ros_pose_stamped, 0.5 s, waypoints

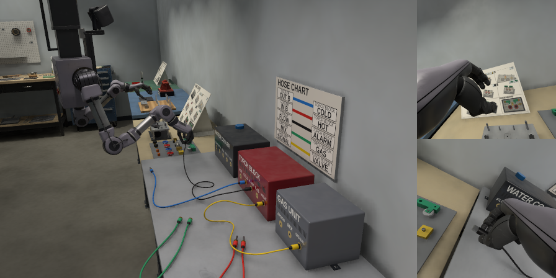R 501 -346 96, 7 13 -99, 93 -36 1, 10, tips 16 32 125, 21 58 125, 5 57 125, -12 43 55, -28 40 51. L 492 260 259, 58 -35 -73, -81 -12 -58, 41, tips 15 -19 124, 23 -75 125, 5 -74 125, -13 -75 122, -34 -75 109. Base. Camera -214 -2035 726, 43 84 -32, 89 -46 -3
right_pose: {position: {x: 0.5007, y: -0.3456, z: 0.0959}, orientation: {x: -0.823, y: -0.564, z: -0.064, w: 0.035}}
right_gripper: {position: 0.0104}
right_thumb: {thumb_x: 0.0155, thumb_y: 0.0324, thumb_z: 0.1246}
right_index: {index_x: 0.0214, index_y: 0.0580, index_z: 0.1252}
right_middle: {middle_x: 0.0050, middle_y: 0.0575, middle_z: 0.1245}
right_ring: {ring_x: -0.0118, ring_y: 0.0426, ring_z: 0.0554}
right_little: {little_x: -0.0277, little_y: 0.0398, little_z: 0.0506}
left_pose: {position: {x: 0.4917, y: 0.2601, z: 0.2594}, orientation: {x: -0.659, y: 0.658, z: -0.353, w: 0.088}}
left_gripper: {position: 0.0406}
left_thumb: {thumb_x: 0.0148, thumb_y: -0.0190, thumb_z: 0.1244}
left_index: {index_x: 0.0230, index_y: -0.0747, index_z: 0.1253}
left_middle: {middle_x: 0.0050, middle_y: -0.0744, middle_z: 0.1254}
left_ring: {ring_x: -0.0133, ring_y: -0.0747, ring_z: 0.1218}
left_little: {little_x: -0.0340, little_y: -0.0752, little_z: 0.1092}
base: {forward: 0.0000, left: 0.0000, turn_left: 0.000}

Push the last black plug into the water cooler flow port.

right_pose: {position: {x: 0.5148, y: -0.3637, z: 0.0947}, orientation: {x: -0.911, y: -0.405, z: -0.071, w: 0.015}}
right_gripper: {position: 0.0000}
right_thumb: {thumb_x: 0.0174, thumb_y: 0.0545, thumb_z: 0.1166}
right_index: {index_x: 0.0204, index_y: 0.0466, index_z: 0.1213}
right_middle: {middle_x: 0.0050, middle_y: 0.0470, middle_z: 0.1195}
right_ring: {ring_x: -0.0116, ring_y: 0.0426, ring_z: 0.0554}
right_little: {little_x: -0.0272, little_y: 0.0390, little_z: 0.0513}
left_pose: {position: {x: 0.4918, y: 0.2601, z: 0.2594}, orientation: {x: -0.658, y: 0.659, z: -0.353, w: 0.088}}
left_gripper: {position: 0.0409}
left_thumb: {thumb_x: 0.0155, thumb_y: -0.0191, thumb_z: 0.1240}
left_index: {index_x: 0.0232, index_y: -0.0741, index_z: 0.1258}
left_middle: {middle_x: 0.0050, middle_y: -0.0748, middle_z: 0.1259}
left_ring: {ring_x: -0.0136, ring_y: -0.0745, ring_z: 0.1218}
left_little: {little_x: -0.0343, little_y: -0.0749, little_z: 0.1092}
base: {forward: -0.0001, left: 0.0000, turn_left: 0.000}
